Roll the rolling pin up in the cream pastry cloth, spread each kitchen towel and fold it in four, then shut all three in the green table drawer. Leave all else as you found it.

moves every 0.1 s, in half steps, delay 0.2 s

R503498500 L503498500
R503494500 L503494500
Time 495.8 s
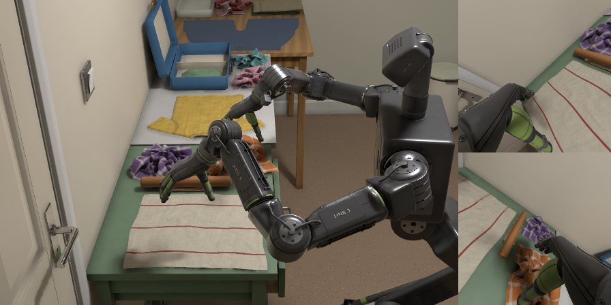C530 R502729665501600500401501516096t515488623i521606624m504606625r487607622l472604602e564711720 L467725583500600500599500483096t515512623i521394624m504394625r487393622l472396602e526716523

R501482499e500486500 L503482500e499484501
R501468499e499470499 L500466500e500468500
R501454499e499458499 L500454500e499458501
R503450500e499456499 L503450500e497458503
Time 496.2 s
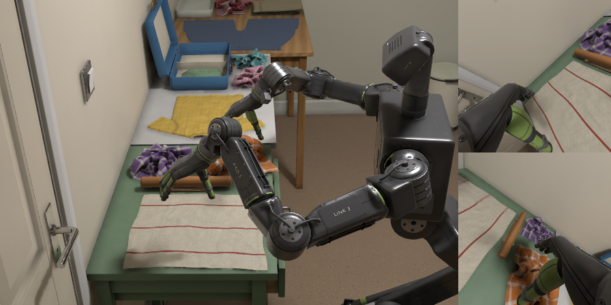C530 R502727665501600500401501516096t515488623i521606624m504606625r487607622l472604602e564710720 L467722583500600500599500483096t515512623i521394624m504394625r487393622l472396602e526715523

R503456500e499462499 L503456500e499462501
R503462500e499466499 L503462500e499464501
R501468499e500470500 L501468499e500470500
R500468500e500470500 L501468499e501470501
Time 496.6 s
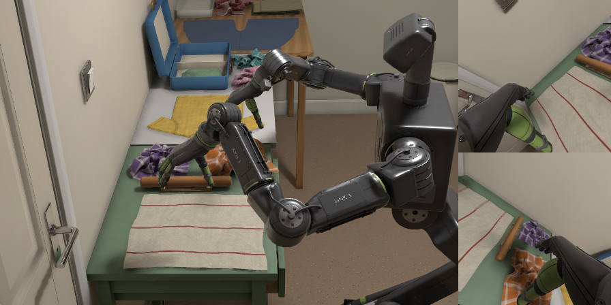C530 R502717665501600500401501516096t515488623i521606624m504606625r487607622l472604602e563701720 L467713583500600500599500483096t515512623i521394624m504394625r487393622l472396602e526706523

R501460501e500462500 L503460500e500462503
R503454500e500456500 L503454500e500458500
R503458500e500460500 L503458500e500460500
R503460500e500462500 L503460500e500462500
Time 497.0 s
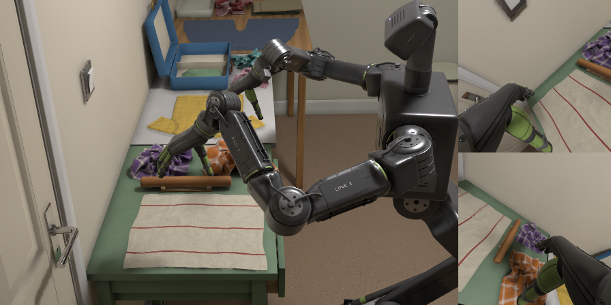C530 R501709665501600500401501516096t515488623i521606624m504606625r487607622l472604602e563693720 L467705583500600500599500483096t515512623i521394624m504394625r487393622l472396602e526698523

R503464500e500464500 L503464500e500464500
R501474499e501472501 L501474499e501472499
Le503486497
hold
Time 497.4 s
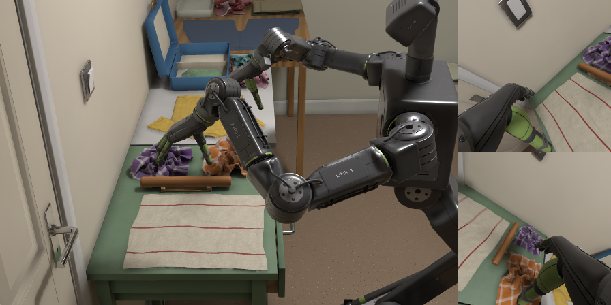C530 R501701665501600500401501516096t515488623i521606624m504606625r487607622l472604602e564685720 L467697583500600500599500483096t515512623i521394624m504394625r487393622l472396602e526689523

hold
hold
R503496500
B501498503
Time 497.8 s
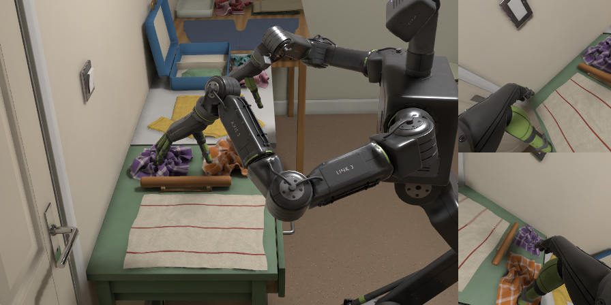C530 R501701665501600500401501516096t515488623i521606624m504606625r487607622l472604602e564683720 L467697583500600500599500483096t515512623i521394624m504394625r487393622l472396602e527688522

B505490514
B512479531
B518471544
B518470544
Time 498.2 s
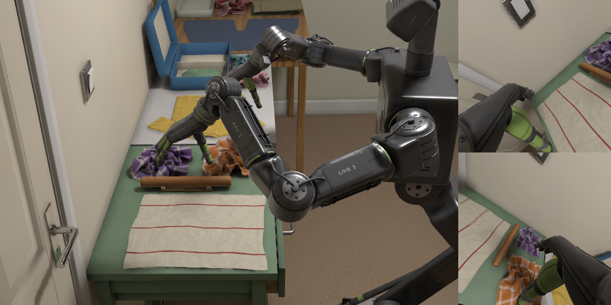C530 R499701663501600501401500513096t515488623i521606624m504606625r487607622l472604602e562683721 L467697580500600501599500486096t515512623i521394624m504394625r487393622l472396602e527687523

B513478532
B506491513
hold
hold
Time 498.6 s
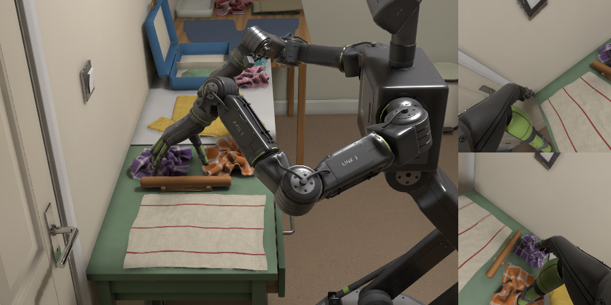C530 R487702664501600500400501502096t515488623i521606624m504606625r487607622l472604602e543683726 L464697578500600499600500497096t515512623i521394624m504394625r487393622l472396602e533687525

hold
hold
hold
hold
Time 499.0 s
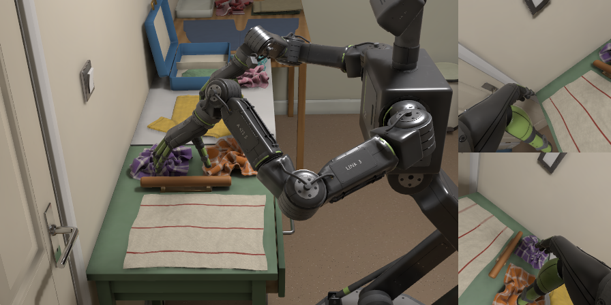C530 R489701661500600501400500502096t515488623i521606624m504606625r487607622l472604602e542683726 L466697575500600501600500497096t515512623i521394624m504394625r487393622l472396602e533687524

hold
L506496497
hold
hold
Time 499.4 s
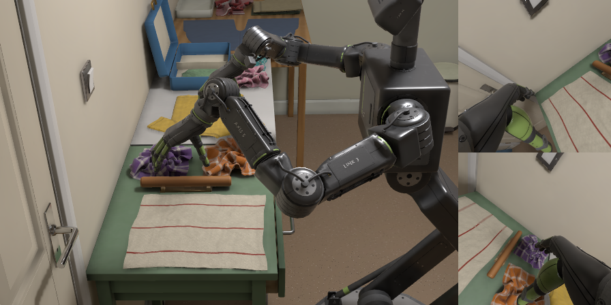C530 R488701662501600500400501502096t515488623i521606624m504606625r487607622l472604602e542683726 L465697576500600500600500497096t515512623i521394624m504394625r487393622l472396602e533687525

Lr500503501
Li501500500m501500500r500525500l501510505
Li502500500m502500500r501555484l504540505
Li502500500r502557458l507561483
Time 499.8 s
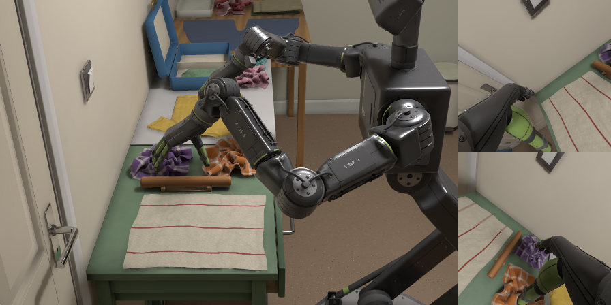C530 R488701662501600500400501502096t515488623i521606624m504606625r487607622l472604602e542683726 L465697576500600500600500497096t515512623i521394624m504394625r487396622l472396602e533687525

Lr502535448l506549456
Lr501511468l503521457
hold
Lr501500498l500499492
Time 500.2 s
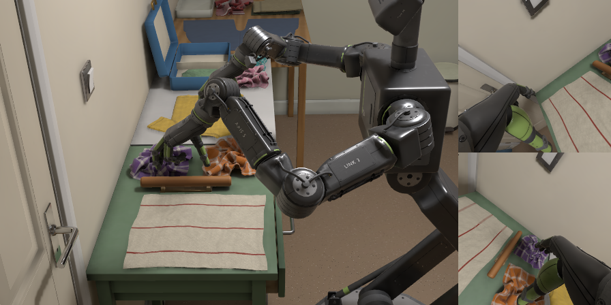C530 R488701662501600500400501502096t515488623i521606624m504606625r487607622l472604602e542683726 L465697576500600500600500497096t515512623i523395624m506394625r489460574l479462575e533687525

Lr501500498l500499497
Rr500498500 Lr500500498l500500498
Ri501500500m501500500r500475500l501490505 Lr500500497
Ri502500500m502500500r501445484l504460505
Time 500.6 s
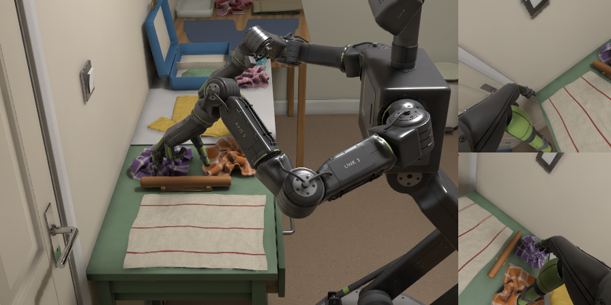C530 R488701662501600500400501502096t515488623i521606624m504606625r487607622l472604602e542683726 L465697576500600500600500497096t515512623i523394624m506394625r490460569l479461560e533687525

Ri502500500r502442458l507439483
Rr502465448l506451456
Rr501489468l503479457
hold
